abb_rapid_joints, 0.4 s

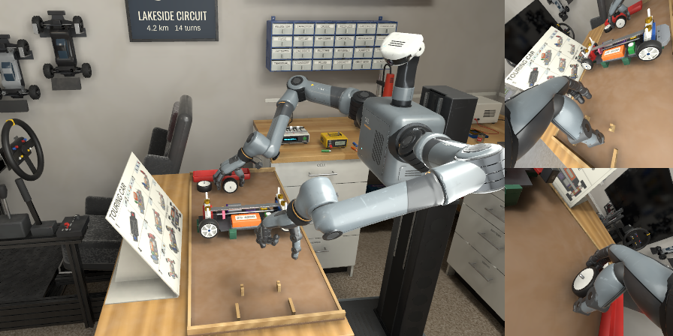R joints 84 65 -106 112 40 -59 81, 615 -200 45, 1 -27 -96, 100 5 0, 74, tips 17 1 123, 28 92 125, 6 92 125, -13 40 67. L joints 36 106 -54 98 -43 45 123, 512 373 146, 0 0 -100, -74 68 0, 73, tips 17 -2 123, 28 -91 125, 6 -92 124, -13 -40 66. Torso joints 656. Base. Camera 669 1166 737, -10 -91 -41, -99 10 1
T_ROB_R: MoveAbsJ [84.4,64.7,-106.4,111.6,39.6,-59.1,80.9], vmax, fine, tool0;
T_ROB_R: g_MoveTo 74.2;
T_ROB_R: Set_thumb [17.0,1.4,123.4];
T_ROB_R: Set_index [27.7,92.0,124.8];
T_ROB_R: Set_middle [5.6,92.2,124.6];
T_ROB_R: Set_ring [-13.1,40.0,66.9];
T_ROB_L: MoveAbsJ [36.0,106.2,-53.6,98.3,-43.4,44.9,123.3], vmax, fine, tool0;
T_ROB_L: g_MoveTo 73.3;
T_ROB_L: Set_thumb [16.7,-1.8,123.5];
T_ROB_L: Set_index [27.6,-91.2,124.6];
T_ROB_L: Set_middle [5.6,-91.9,124.1];
T_ROB_L: Set_ring [-13.1,-40.3,66.3];
Set_torso [656.2];
Set_base [0.0,0.0,0.0];

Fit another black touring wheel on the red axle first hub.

T_ROB_R: MoveAbsJ [76.8,77.1,-102.3,110.2,46.5,-25.7,82.7], vmax, fine, tool0;
T_ROB_R: g_MoveTo 74.6;
T_ROB_R: Set_thumb [17.1,0.8,123.2];
T_ROB_R: Set_index [27.6,92.2,124.8];
T_ROB_R: Set_middle [5.6,92.4,124.6];
T_ROB_R: Set_ring [-13.1,40.0,67.0];
T_ROB_L: MoveAbsJ [36.0,106.1,-53.7,98.2,-43.5,44.8,123.3], vmax, fine, tool0;
T_ROB_L: g_MoveTo 73.8;
T_ROB_L: Set_thumb [16.6,-1.0,123.3];
T_ROB_L: Set_index [28.0,-91.9,124.5];
T_ROB_L: Set_middle [5.6,-92.7,124.0];
T_ROB_L: Set_ring [-13.2,-40.3,66.4];
